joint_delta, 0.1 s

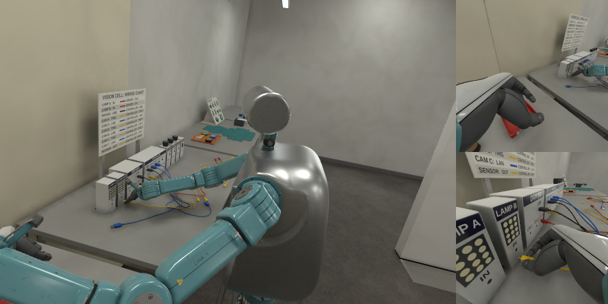R joints 57 15 -64 72 -4 -89 148, 654 -184 30, 66 8 -74, 12 -99 0, 0, tips 16 36 124, 17 58 125, 7 44 65. L joints 54 49 -1 66 92 -99 -6, 516 402 232, -23 -63 -74, -94 34 0, 16, tips 15 -25 124, 16 -68 125, 7 -43 74. Torso joints 298. Base. Camera 54 820 694, 16 -94 -31, -97 -21 14

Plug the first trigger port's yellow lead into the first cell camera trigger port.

R510507512531507472481500t501514495i502485494m500501499 L500500500500500500500501t500500500i500500500m500500500 B500500500
